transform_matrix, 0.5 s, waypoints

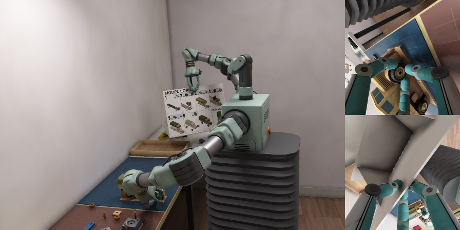R 445 -435 394, -17 19 -97, -63 73 26, 0, tips 0 -8 146, 5 5 146, -5 5 146. L 377 338 39, 9 -74 -67, -8 66 -75, 23, tips 0 14 142, 22 -6 144, -21 -5 145. Base. Camera -261 1431 704, 41 -88 -23, -91 -41 -8
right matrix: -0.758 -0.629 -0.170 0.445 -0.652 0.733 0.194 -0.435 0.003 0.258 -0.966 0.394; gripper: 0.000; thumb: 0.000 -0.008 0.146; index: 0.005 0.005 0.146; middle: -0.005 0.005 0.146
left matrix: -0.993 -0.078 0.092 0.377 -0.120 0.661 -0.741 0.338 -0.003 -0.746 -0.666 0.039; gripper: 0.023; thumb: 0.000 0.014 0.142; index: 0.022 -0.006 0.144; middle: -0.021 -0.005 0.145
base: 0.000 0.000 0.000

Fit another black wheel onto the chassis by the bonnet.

right matrix: -0.758 -0.629 -0.171 0.445 -0.652 0.732 0.196 -0.436 0.002 0.260 -0.966 0.396; gripper: 0.027; thumb: 0.000 0.015 0.130; index: -0.022 -0.013 0.121; middle: 0.021 -0.012 0.123
left matrix: -0.993 -0.077 0.091 0.377 -0.119 0.661 -0.741 0.337 -0.003 -0.747 -0.665 0.039; gripper: 0.008; index: 0.009 -0.005 0.140; middle: -0.008 -0.005 0.140
